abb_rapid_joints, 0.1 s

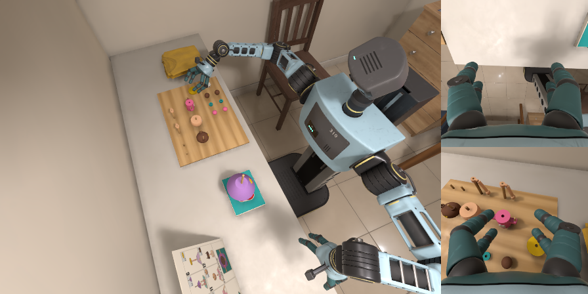R joints 135 116 -121 102 -82 54 -118, 475 -537 124, 79 18 -59, 22 -98 -1, 62, tips 19 -39 131, 19 39 131, -19 39 131, -19 -39 131. L joints 123 80 -95 113 -73 113 -54, 377 361 211, 0 0 -100, 0 -100 0, 112, tips 19 66 131, 19 -66 131, -19 -66 131, -19 66 131. Torso joints 581. Base. Camera 635 244 945, -16 -43 -89, -92 39 -2
T_ROB_R: MoveAbsJ [134.8,115.7,-121.3,101.6,-82.2,54.0,-118.2], vmax, fine, tool0;
T_ROB_R: g_MoveTo 62.5;
T_ROB_R: Set_thumb [18.6,-39.5,131.1];
T_ROB_R: Set_index [18.6,39.2,131.1];
T_ROB_R: Set_middle [-18.6,39.1,131.1];
T_ROB_R: Set_ring [-18.6,-39.2,131.0];
T_ROB_L: MoveAbsJ [122.9,80.1,-95.2,112.8,-73.5,112.6,-54.3], vmax, fine, tool0;
T_ROB_L: g_MoveTo 111.7;
T_ROB_L: Set_thumb [18.6,66.1,131.0];
T_ROB_L: Set_index [18.6,-66.1,131.0];
T_ROB_L: Set_middle [-18.6,-66.1,131.0];
T_ROB_L: Set_ring [-18.6,66.1,131.0];
Set_torso [580.7];
Set_base [0.0,0.0,0.0];

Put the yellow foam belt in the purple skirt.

T_ROB_R: MoveAbsJ [138.8,114.8,-128.9,89.1,-74.3,51.9,-133.1], vmax, fine, tool0;
T_ROB_R: g_MoveTo 64.9;
T_ROB_R: Set_thumb [18.6,-40.7,131.1];
T_ROB_R: Set_index [18.6,40.8,131.1];
T_ROB_R: Set_middle [-18.6,39.4,131.1];
T_ROB_R: Set_ring [-18.6,-39.5,131.0];
T_ROB_L: MoveAbsJ [122.9,80.0,-95.2,112.7,-73.5,112.7,-54.3], vmax, fine, tool0;
Set_base [-0.1,-0.1,0.0];
